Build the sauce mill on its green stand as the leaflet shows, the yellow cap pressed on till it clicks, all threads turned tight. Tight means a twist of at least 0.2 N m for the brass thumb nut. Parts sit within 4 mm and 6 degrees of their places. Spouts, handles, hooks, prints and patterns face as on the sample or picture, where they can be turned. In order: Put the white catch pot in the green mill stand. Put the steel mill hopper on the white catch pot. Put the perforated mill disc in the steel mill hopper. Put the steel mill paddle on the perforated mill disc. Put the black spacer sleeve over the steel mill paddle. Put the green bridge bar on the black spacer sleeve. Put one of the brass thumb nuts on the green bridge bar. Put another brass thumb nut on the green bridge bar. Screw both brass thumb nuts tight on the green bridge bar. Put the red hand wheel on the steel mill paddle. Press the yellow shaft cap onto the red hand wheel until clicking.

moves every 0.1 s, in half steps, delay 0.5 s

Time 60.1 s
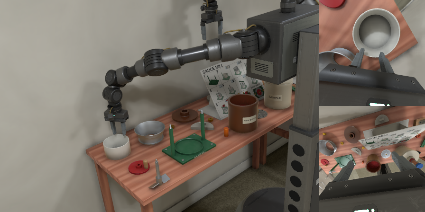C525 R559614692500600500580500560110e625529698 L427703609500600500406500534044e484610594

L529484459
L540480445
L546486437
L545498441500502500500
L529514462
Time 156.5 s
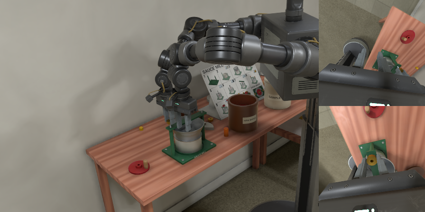C525 R493677580500600500440500580028e530587625 L507657528500600500428500569033e539566480

hold
R500500500
hold
hold
hold
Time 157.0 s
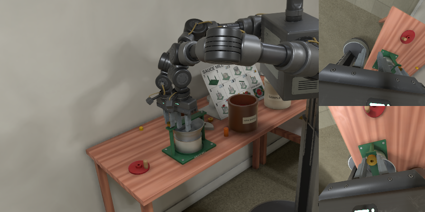C525 R493680580500600500440500580028e530589625 L507657528500600500428500569033e539566480

hold
hold
R500500500500500500520
hold
hold
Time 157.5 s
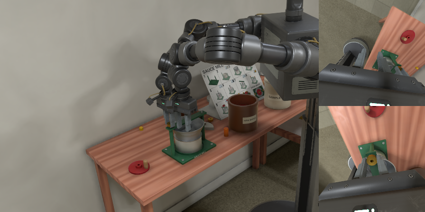C525 R493681580500600500440500580028e530590625 L507658528500600500428500569033e539566480

hold
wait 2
R502496501
R502486501
R502472504502500501508
R509452514
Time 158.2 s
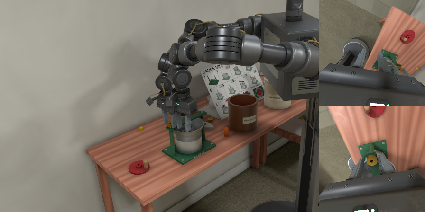C525 R493681580500600500440500580048e530590624 L507657528500600500428500569033e539566480

R519436527500498500500
R529424545500496500500e499434567
R541422559500494500500e506418578
R550430573500494500500e511422591
R557446581500494497500e512444600
R562464587500494497500e512464607
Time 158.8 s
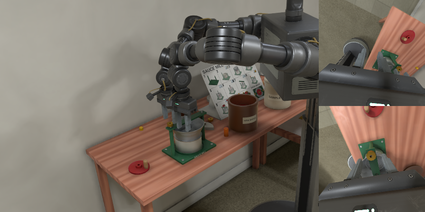C525 R494674581499600501440499580056e530586626 L507658528500600500428500569033e539566480

R564478591500494497500e516474608
R564492594501494498500
R566496595501494498500
R566498595501494498500
R566502595
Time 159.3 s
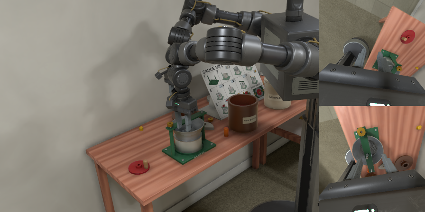C525 R505657598499600500436499577056e531569647 L507657528500600500428500569033e539566480

R564510594501494498500e536500595
R564524591500494497500e536510588
R558544582501494498500
R551564572500494500500
R541582559500492500500
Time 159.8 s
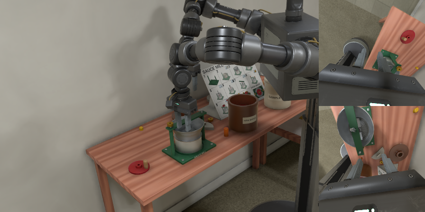C525 R521655621499600500432499573056e536565674 L507657528500600500428500569033e539566480

R531592549501494498500
R527600541501494498500
R525604537500494500500
R525604537500494500500
R527602538500496500500
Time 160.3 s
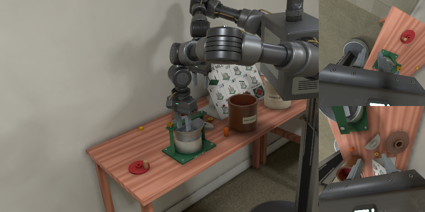C525 R535663641499600500428499570056e544570696 L507657528500600500428500569033e539566480

R525600537500496500500
R523598535500494500500
R520590530
R514574521500496503500
R509550512
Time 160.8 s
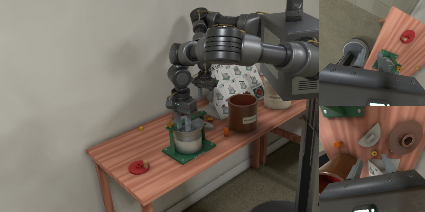C525 R543691652500600501424500565056e545591705 L507657528500600500428500569033e539566480

R504530505
hold
R498504499
hold
hold
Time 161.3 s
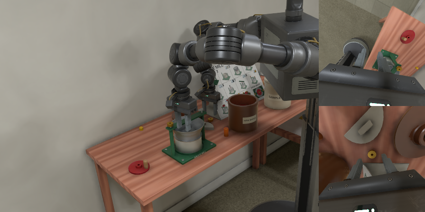C525 R547712660500600501422500563056e551610710 L507657528500600500428500569033e539566480

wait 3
R501506498498500499500
R501514498
R501526498e496512492
R498530499e496516489
R498526499
R500518500
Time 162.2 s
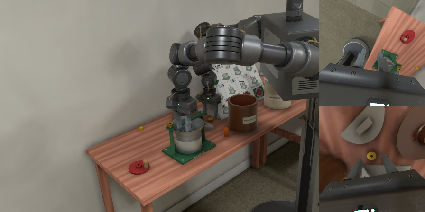C525 R548716660499600501422499562056e552613711 L507657528500600500428500569033e539566480

R502510501
hold
hold
R501500498501500498460
R501500498501500498460
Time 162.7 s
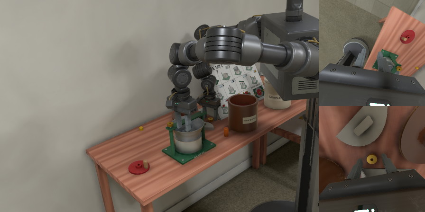C525 R548722660500600500422500562056e551616710 L507657528500600500428500569033e539566480

R498498499500500500460
R500498500500500500464
hold
hold
R500500500
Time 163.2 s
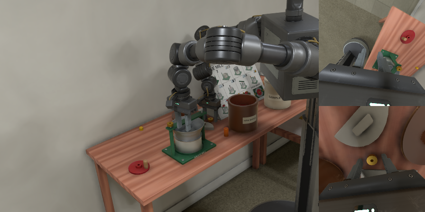C525 R548723660500600500422500562050e552617710 L507657528500600500428500569033e539566480

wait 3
R500490500500498500500 L497500510500498500513
R500476500500494500500 L495502524500496500500
R500452500499488502500 L489504547500492500500
R500434500498480499500 L484506568500490500500
R498412499500474500500 L475506589500486500500
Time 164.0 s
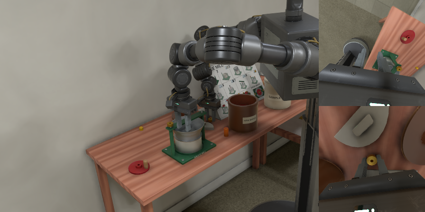C525 R548723660500600501422500562028e551617709 L507657528500600500428500569033e539566480

R498400493500468500500e493426502 L471508604500482500500
R493398480500466500500e481418488 L470510608500482500500
R488404463500462500500 L472510609500482500500
R482418444501462498500 L472514607502482501500
R478428430501462498500 L472520607500482503500
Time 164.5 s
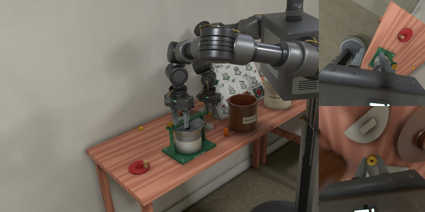C525 R548713660500600500416500554028e552611711 L504658538500600500424500565046e535567488

R473438417500462500500 L473542595500480503500
R471448410500464500500 L478562579500482500500
R470452404500464500500e456456409 L486576548500484500500e495556559
R470452404500464500500e463454409 L494574518502490501500e497548528
R471452403499462502500e472458411 L498558499500494503500
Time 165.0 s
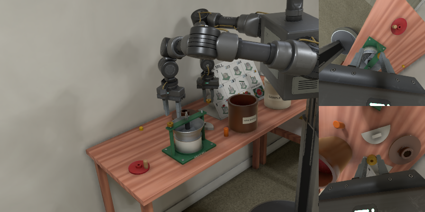C525 R546691653500600500404500528028e547593707 L497661563501600500415501553046e528571514

R471454403500462500500e476466416 L501538496
R474468412500464500500e481474420 L501516498502498501500
R477486427498468499500 L500506500
R484512452497474500500
R491530476499484502500
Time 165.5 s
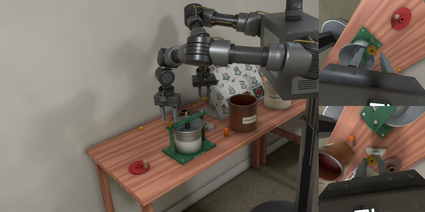C525 R537676628500600500400500492028e535581685 L493677580501600500408501540046e527584534

R498532493499492502500
R501520498500496500500
R502508501500498500500
hold
R500500500 L500500500
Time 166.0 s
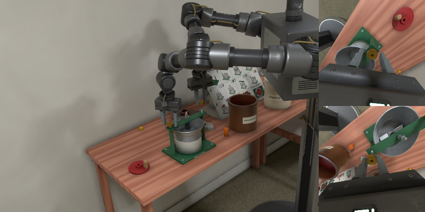C525 R532672610500600500406500465028e531577666 L493681580500600500408500539046e526587533

hold
hold
hold
hold
R501500498
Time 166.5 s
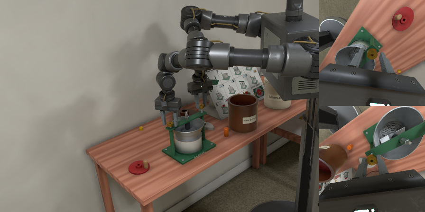C525 R532676610500600500407500462028e530581665 L493681580500600500408500539046e526587533

R501504498
R501506498
R500506500
R502506501
R502508501
R502508501
R500508500
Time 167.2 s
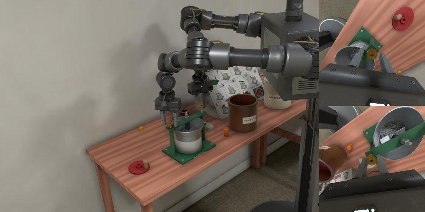C525 R532677610500600500407500463028e529581664 L493681580500600500408500539046e526587533

R500508500
R500510500
R500508500
R500508500
R499506502
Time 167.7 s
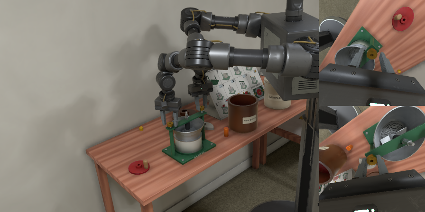C525 R532679610500600499407500463028e529583664 L493681580500600500408500539046e526587533

R500500500
hold
hold
hold
hold
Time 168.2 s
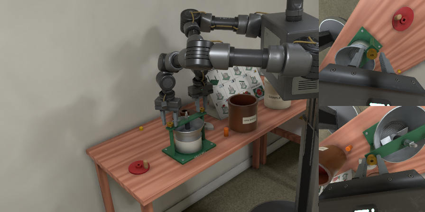C525 R532681609500600500407500463028e529584664 L493681580500600500408500539046e526587533

hold
R499500502500500500504 L500500500500500500494
L502500501500500500477
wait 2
L502500501
R499500502500502500500 L502500501500506500500
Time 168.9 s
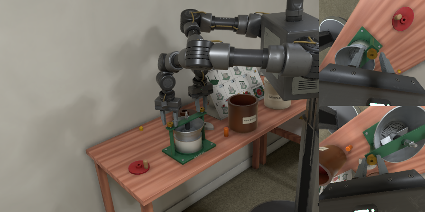C525 R532681609500600500407500463028e529584664 L493681580500600500408500539046e526587533

R499500502500516500500 L502500501500542500494
R499500502500532500500 L502500501500580500500
R499500502500542500500 L502500501500604500500
R499500502500544500500 L502500501500608500500
R499500502500542500500 L502500501500608500500
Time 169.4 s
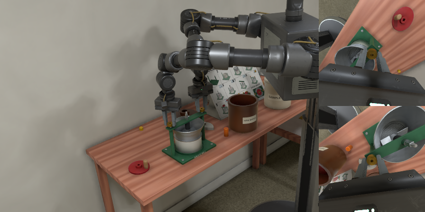C525 R532681609500600500407500463028e529584664 L493681580500600500408500539028e526587533

R499500502500542500500 L502500501500608500500e504486508
R499500502500544500500 L502500501500608500500e502494504
R499500502500544500500 L502500501500606500500e500500500
R499500502500544500500 L502500501500608500500e498506499
R499500502500542500500 L502500501500608500500e500500500
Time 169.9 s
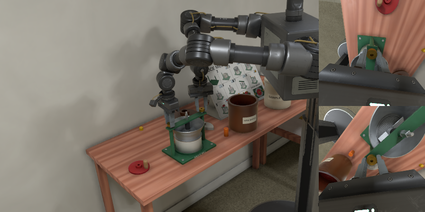C525 R532681609500600499400500491028e529586665 L493681580500600500459500591028e527584535

R499500502500542500500 L502500501500610500500e500500500
R499500502500542500500 L502500501500608500500e500500500
R499500502500544500500 L502500501500608500500e500500497
R499500502500544500500 L502500501500608500500e500500500
R500498500500544500500 L502500501500608500500e500502497
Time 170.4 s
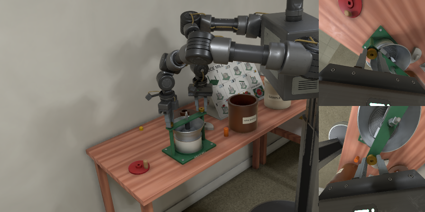C525 R532681609500600500404500528028e529587665 L493681580500600500550500587028e528582536

R500498500500542500500 L502500501500608500500e500502497
R500498500500542500500e500492500 L502500501502608501500
R500498500500542500500e502478494 L502500501502608501500e499498502
R500498500500544500500 L502500501500608500500
R500500500498540499510e502488501 L502500501500600500510
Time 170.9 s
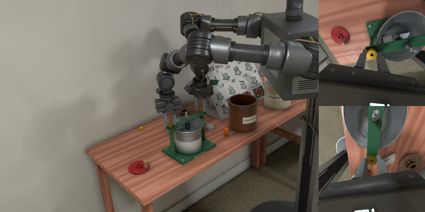C525 R532681609500600500420500560028e529588665 L493681580500600500600500510028e528582537

R502500501498526499509 L502500501500566500509
hold
hold
R498500499500492500500 L500500500500492500500
R500500500500456500500 L500500500500460500500
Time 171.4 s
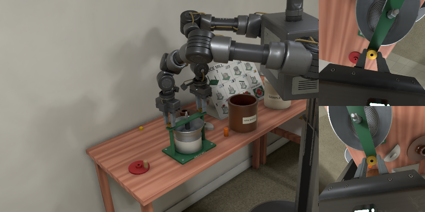C525 R532681609500600500448500585028e529586664 L493681580500600500566500425028e528581537

R500498500500414500500 L500500500500422500500
R500498500500390500500 L500500500500402500500
R500500500500384500500 L500500500500396500500
R500500500499384502500e502484494 L500500500500396500500
R500500500499386502500 L500500500500396500500
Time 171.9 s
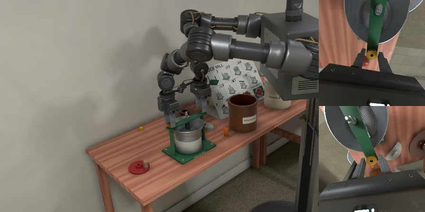C525 R532681610500600499451501587037e529585665 L493681580500600500554500416037e529579538

R501498498500386503500 L500500500500398500500
R501500498502384501500 L500500500500398500500
R500500500500384500500e502484491 L500500500500396500500
R500500500500386500500 L501500498500396500500e498514493
R500500500499386502500 L501500498500396500500
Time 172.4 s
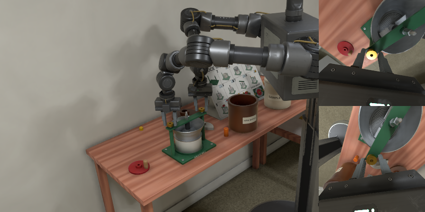C525 R532681610500600499401500510037e529583664 L493681580500600500599500485037e527585535

R502500501499384502500 L500498500499398502500e500500500
R500498500500386500500 L502500501500398500500e500496500
R500498500502384501500 L502498501500398500500e500496500
R500500500500384500500 L501500498500396500500e500500500
R501500498500384500500 L500500500500396500500e500500500
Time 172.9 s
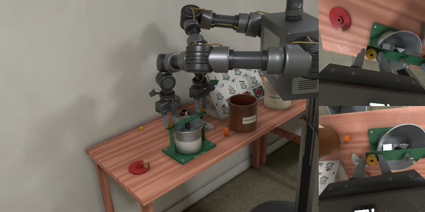C525 R532681610500600500438500422037e529579662 L493681580500600500572500569037e526591533

R500500500499386502500 L500500500500396500500e500498500
R500500500499386502500 L502500501500396500500e500498500
R502500501500384500500 L500500500500396500500e500500500
R500500500500384500500 L500500500501396498500e500500500
R500498500500384500500 L500498500501396498500e500500500
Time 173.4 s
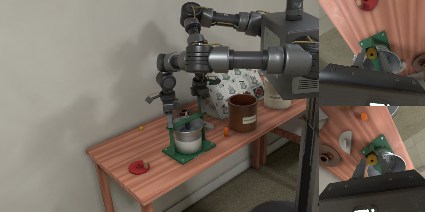C525 R532681610500600500533499406037e530576660 L493681580500600500491500600037e526591532

R500498500499384502500 L500500500500396500500e500500500
R500500500500384500500 L500500500498396499500e500500503
R500500500500386500500 L500498500500398500500e500500500
R500500500500384500500 L500498500500396500500e500496497
R500500500499392502500 L501502498500402500500
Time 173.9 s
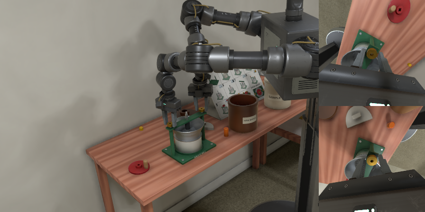C525 R532681610500600499597500477037e530573658 L493681580500600501416500554037e526591533

R501500498499430502500 L501500498500436500500
R500498500500472500500
L500500500500496500500
R500500500500500500486 L502500501500500500486
hold
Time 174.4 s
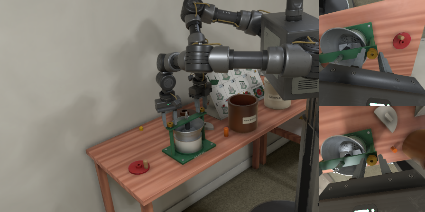C525 R532681610500600499571500570037e531570656 L493681580500600500405500467037e526591533

hold
hold
L502500501
hold
R502500501500500500494 L502500501501500498494
